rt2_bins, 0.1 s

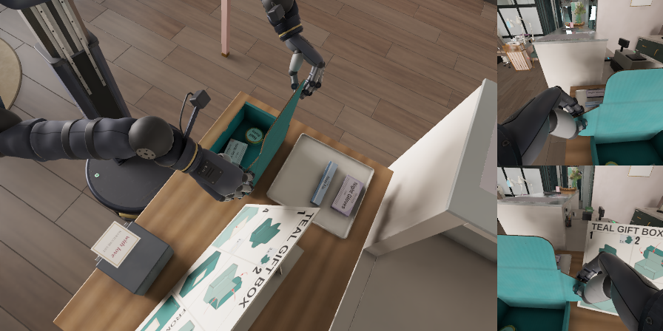R 631 23 1045, 9 57 -81, 100 -4 8, 0, tips 15 39 124, 21 52 125, 4 53 125, -13 52 122, -27 51 109. L 574 288 1044, 32 -48 -82, -89 -44 -9, 0, tips 15 -39 123, 21 -52 125, 4 -53 124, -12 -52 122, -28 -51 110. Base. Camera 789 -203 1632, -25 37 -89, 73 68 8

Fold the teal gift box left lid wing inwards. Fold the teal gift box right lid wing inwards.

0 125 128 128 128 129 110 255 128 128 128 128 128 128 128 128 128 128 128 128 128 128 128 126 126 128 127 129 146 255 128 128 128 128 128 128 128 128 128 128 128 128 128 128 128 128 128 128
